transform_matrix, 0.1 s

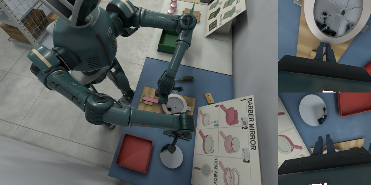R 599 -36 136, 0 0 -100, -90 -45 0, 12. L 430 111 47, 0 0 -100, 55 -83 0, 9. Base. Camera 565 -246 856, -30 34 -89, 75 66 1
right matrix: 0.446 -0.895 -0.002 0.599 -0.895 -0.446 -0.003 -0.036 0.001 0.003 -1.000 0.136; gripper: 0.012
left matrix: 0.834 0.552 -0.004 0.430 0.552 -0.834 -0.001 0.111 -0.004 -0.001 -1.000 0.047; gripper: 0.009
base: 0.000 0.000 0.000

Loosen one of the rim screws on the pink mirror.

right matrix: 0.445 -0.895 -0.002 0.599 -0.895 -0.445 -0.003 -0.036 0.001 0.003 -1.000 0.136
left matrix: 0.834 0.551 -0.005 0.430 0.551 -0.834 -0.001 0.111 -0.005 -0.001 -1.000 0.048; gripper: 0.018
